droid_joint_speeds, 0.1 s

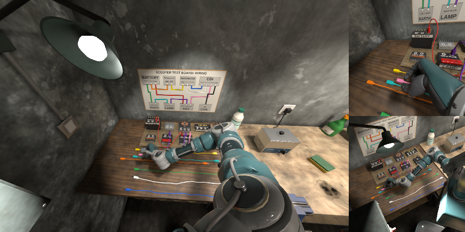R joints 46 52 -90 101 -12 -50 154, 556 -159 38, 45 50 -74, 74 -67 0, 4, tips 15 33 124, 16 61 125, 6 44 74, -10 40 66, -21 39 60. Torso joints 839. Base. Camera 118 -58 718, 58 -47 -66, -63 -77 0

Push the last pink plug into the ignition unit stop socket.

[-0.01, -0.01, 0.01, -0.05, -0.01, 0.05, 0.01, 0.95, 0.000, 0.000, 0.000, 0.000, 0.000, 0.000, 0.000, 0.000, 0.000, 0.000, 0.000, 0.000, 0.000, 0.000, 0.000, 0.000, 0.000, 0.000, 0.00]
